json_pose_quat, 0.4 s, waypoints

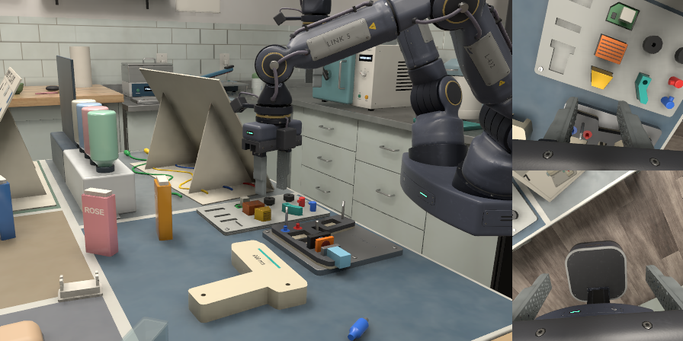R 444 -43 1102, 0 0 -100, 0 -100 0, 110. L 571 290 931, 0 0 -100, -77 -64 0, 45. Base. Camera 652 1169 1195, -6 -96 -26, -100 5 2
{"right": {"position": [0.444, -0.043, 1.102], "rotation": [0.001, 1.000, 0.000, -0.001], "gripper": 0.110}, "left": {"position": [0.571, 0.290, 0.931], "rotation": [0.000, -0.906, 0.424, 0.000], "gripper": 0.045}, "base": [0.000, 0.000, 0.000]}

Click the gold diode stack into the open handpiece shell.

{"right": {"position": [0.444, -0.042, 1.102]}, "left": {"position": [0.582, 0.267, 0.905], "rotation": [0.000, -0.913, 0.407, 0.000]}}
